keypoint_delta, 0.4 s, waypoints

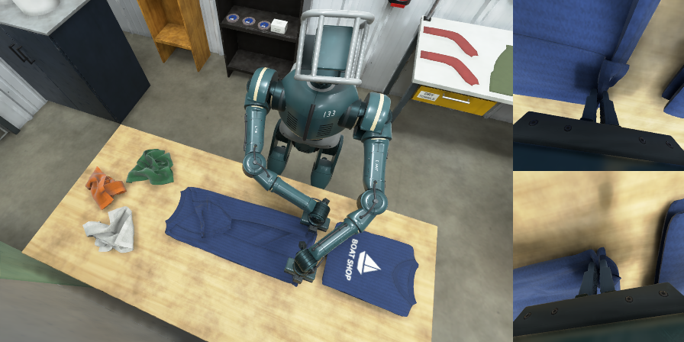R 213 1119 303, 1 100 -1, 94 -1 -34, 7. L 132 1118 101, -6 98 -16, 93 0 -36, 8. Base. Camera 1936, -2 88 47, 100 3 0

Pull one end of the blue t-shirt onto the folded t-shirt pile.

R498502500496500502504500499 L499502500495500503504500500 B500500500
